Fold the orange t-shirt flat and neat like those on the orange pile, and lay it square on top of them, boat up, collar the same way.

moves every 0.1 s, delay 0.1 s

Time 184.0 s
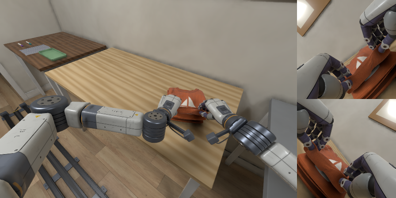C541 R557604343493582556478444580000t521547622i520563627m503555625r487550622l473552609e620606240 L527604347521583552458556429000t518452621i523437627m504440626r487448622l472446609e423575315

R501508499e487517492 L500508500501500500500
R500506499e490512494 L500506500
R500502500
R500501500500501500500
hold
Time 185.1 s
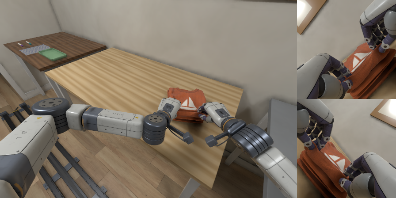C541 R557606343493585552479448583000t522547622i521563627m503555625r487551622l473552609e616610240 L527606347521585548458552426000t517452621i521437627m504440626r487448621l472446609e423575315

R499498500489499502500t494489502i500496498m501505500r500511500l499508500 L499497501490500502500t498512503i500504499m500500499r500491500l500494500
R499498499491500501500t493485503i500499499m500506501r500508499l500510500 L499497499492500501500t499516503i503501499m500498499l500494500e501488503
R499498498493501501500t492484503i500500499m500506501r500507500l500507500 L500498497493499500500t497517503i502500499m500497499r500493500l500493500
R499498498493500502500t495486501i500504499m500506500r500506500l501507500 L500499497493499500500t498514501i501496499m500495499r500495500l500493500
R500499498493500502500t499494500i500504499m500505500r500506500l500505500 L500499498493500500500t499507500i501495500m500495500r500495500l500493500
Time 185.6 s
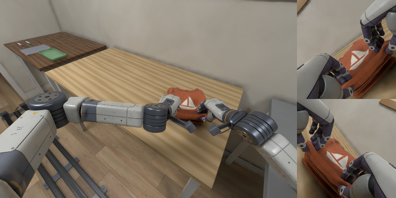C541 R556605341490592537480461590017t514530625i521562625m504562625r487562622l472564609e618606247 L526605345519592534458539418018t515471625i521439625m504438625r487437621l472436609e423571316

R500499497494500501500t501497500i500505500m500504500r500505500l500505500 L500499498493500500500t500503500i500495501m500495501r500496500l500494500
R500500497494500501500t501497500i500506501m500505501r500506500l500506500 L499499497494500500500t501503500i500494501m500495501r500494500l500494500
R500499497494501502500m500504500 L499499497494500500500i500496500m500496500
R500500497494501502500i500503500 L500500497494500500500
R500500498496500501500 L500500499496499501500
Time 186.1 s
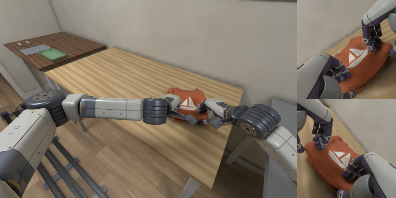C541 R556605339487595527482471594029t515525624i521569626m504569625r487570622l473572609e618604250 L526604343519596523458529414030t515476624i521431625m504431625r487430621l472429609e423570316

hold
L500500500500500500500
hold
hold
hold
R500500501e507490500
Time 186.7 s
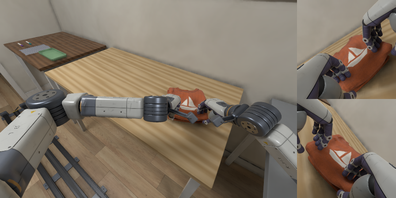C541 R556605339487596525481473594030t515524624i521569625m504569625r487570622l473572609e618604250 L526604343518596522458528414030t515476624i521431625m504431625r487430621l472428609e423570317

Re516476500
Re521468500
Re520467501
Re517468501
Re514469501
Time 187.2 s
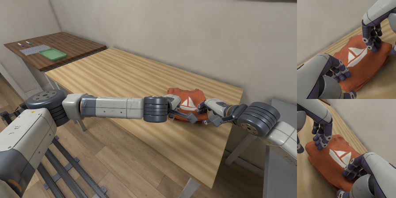C541 R556605339487596526481472594030t515524624i521569625m504569625r487570622l473572609e626592251 L526605343518596522458528414030t515476624i521431625m504431625r487430621l472428609e423570317

Re512471501
Re510473502
Re509473502
R501500500e506476502
Re504484501
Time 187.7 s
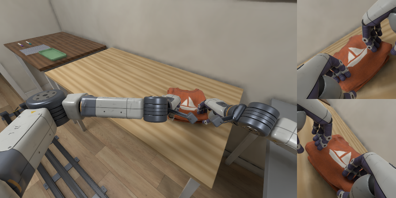C541 R556605339487596526481472594030t515524624i521569625m504569625r487570622l473572609e633574252 L526605343518596522458528414030t515476624i521431625m504431625r487430621l472428609e423570317

hold
hold
R500501500
hold
Li500499500l500499500
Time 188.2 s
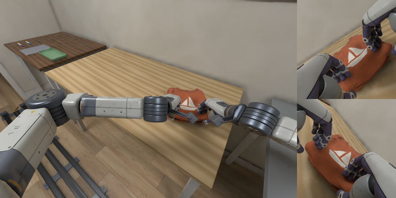C541 R556605339487596526481472594030t515524624i521569625m504569625r487570622l473572609e633572252 L526605343518596522458528414030t515476624i521431625m504431625r487430621l472428609e423570317

R500497500 L500498500
R501494500499501500500t500499500i500501500m500501500r500501500l500501500 L500495500499500500500t500501500i500499500m500499500r500499500l500499500
R502491500498501500500 L500491501498500500500
R502488501498501500500t500498500i500502500m500502500r500502500l500502500 L500488502498500500500t500502500i500498500m500498500r500498500l500498500
R502484503498501500500 L499485503498499500500
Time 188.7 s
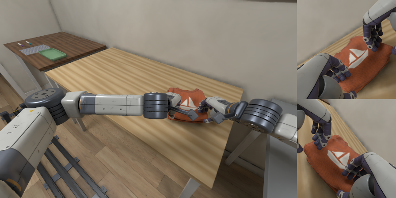C541 R557601339487596524483474595032t514523624i521570625m504570625r487571622l473573609e633571253 L526601344519596520458526413032t515477624i521430625m504429625r487429621l472427609e423568317

R503482504497501500500t501497500i500503500m500503500r500503500l500503500 L499483504497499500500t500503500i500497500m500497500r500497500l500497500
R503483506497501501500 L499483506496499500500
R504484508496502501500t500497500i500503500m500503500r500503500l500503500 L500484508496498500500t500503500i500497500m500497500r500497500l500497500
R505485510496502500500t500497500 L500485511496498500500t500503500e503487502
R505486513496502500500t500497500i500503500m500503500r500503500l500503500 L500486514496498501500t500503500i500497500m500497500r500497500l500497500
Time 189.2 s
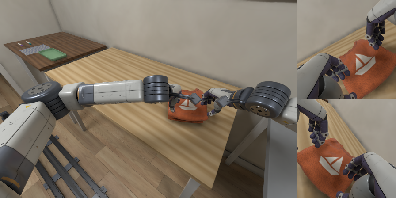C541 R559593342487597518485480597039t515520624i521574625m504574625r487575622l472576609e632569256 L526593346518597514460521411039t515480624i521426625m504426625r487425622l472424609e424564318

R505487516497502501500t500497500i500503500m500503500r500503500l500503500 L501487517497498501500t500503500m500497500l500497500
R505488519497502501500t500497500i500503500m500503500r500503500l500503500 L501488519497498500500t500503500i500497500m500497500r500497500l500497500
R506488521496502501500t500497500i500503500m500503500r500503500l500503500 L501488521496498500500t500503500i500497500m500497500r501497500l500497500
R505489521496502501500t500497500i500503500m500503500r500503500l500503500 L501489522496498500500t500503500i500497500m500497500l500497500
R505491521496503500500t500496500i500503500m500503500r500503500l500503500 L502491522497498500500t500503500i500497500m500497500r500497500l500497500
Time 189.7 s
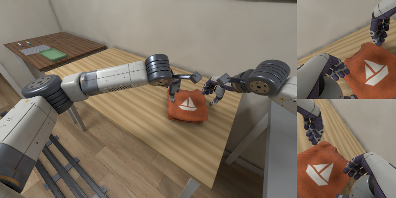C541 R562587351486598512489487598047t515516624i521578625m504578625r487579622l472581609e629567264 L526587356517598508463514408048t515484624i521422625m504422625r487421622l472419609e427559319

R505492521497503500500i500503500m500503500r500503500l500503500 L502492521497498500500t500503500i500497500m500497500r500497500l500497500
R506494521497502501500t500496500i500503500m500503500r500503500l500503500 L501493521496498500500t500504500i500497500m500497500r500497500l500497500
R506495520497502501500i500503500m500503500r500503500l500503500 L500495521496497500500i500497500r500497500
R505495520497502500500t500497500i500503500m500503500r500503500l500503500 L501496521497497501500t500504500i500497500m500497500r500497500l500497500
R505496520497502500500t500497500i500503500m500503500r500503500 L501496520497498501500i500497500m500497500r500497500e512492502
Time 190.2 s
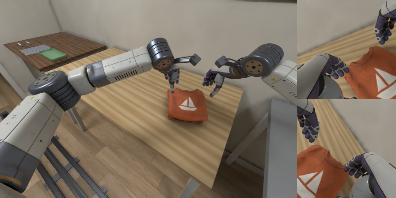C541 R565583364485599505494494600057t515511624i521583625m504583625r487584622l472586609e622565275 L527583369516599501468506406057t515489624i521417625m504417625r488416622l472414609e433556320

R505497520496503501500t500497500i500503500m500503500r500503500l500502500 L500496521497498500500t500503500i500497500m500497500r500497500l501498500e510492502
R505497520496503501500t500497500i500503500m500503500r500503500l500502500 L501497521497498500500t500503500i500497500m500497500r500497500l501498500
R504497520497502500500t500497500i500503500m500503500r500503500l500502500 L501497520497498500500t501503500i500497500m500497500r500497500l500498500
R504498519497502500500t500497500i500503500m500503500r500503500l500503499 L501498519497498501500t501503500i500497500m500497500r500497500l500497499
R504498516498502500500 L500498517497498501500
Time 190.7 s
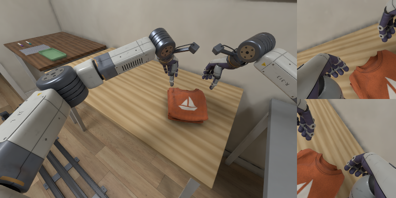C541 R567581374484599499498501600066t514506624i521588625m504588625r487588622l472589609e616562283 L527581379515599495471500404066t515494624i521413625m504412625r488412622l472411609e440552320

R504499513498501500500t501498500 L500499514498498500500t500502500m500498500r500498500
R503499510499501500500 L500500510
R502499508499501500500t500499500 L500500508499499500500
R500500505 L500500505
hold
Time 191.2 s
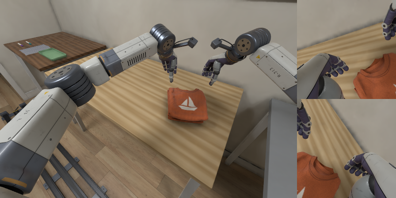C541 R568581379484599496500504600069t515505624i521589625m504589625r487589622l472590609e612561287 L527581385515599492473497404069t515495624i521412625m504411625r488410622l473411609e445551320

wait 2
Li500499500
Lt510494501i500493499m500498500
Lt539473497i501481496m500483501r499492500l499496499
Lt555448482i503463486m500461495r498479498l496491496
Lt545428463i505456476m501451486r497460488l491478488
